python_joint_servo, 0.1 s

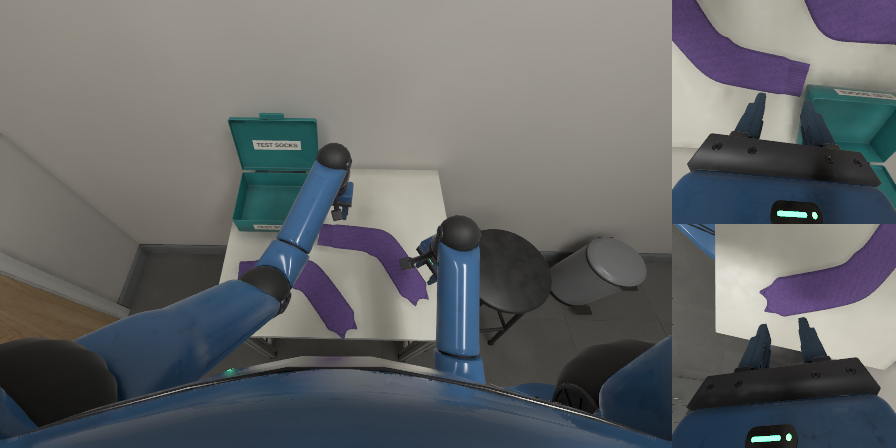R joints 4 -8 121 0 -110 59, 384 -234 942, 5 0 -100, 88 47 4, 40. L joints -24 28 74 0 -102 18, 560 6 943, 1 0 -100, 10 99 0, 50. Torso joints 774. Base. Head 0 60. Camera 97 0 1683, 50 0 -87, 0 -100 0
right.servo_j([0.063, -0.138, 2.116, 0.004, -1.928, 1.022])
right.gripper.move(0.040)
left.servo_j([-0.415, 0.494, 1.289, -0.007, -1.779, 0.309])
left.gripper.move(0.050)
torso.move(0.774)
base.move(0.000, 0.000, 0.000)
head.move(0.002, 1.047)

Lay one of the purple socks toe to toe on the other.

right.servo_j([0.062, -0.134, 2.127, 0.004, -1.942, 1.023])
left.servo_j([-0.414, 0.496, 1.303, -0.006, -1.794, 0.308])
torso.move(0.749)
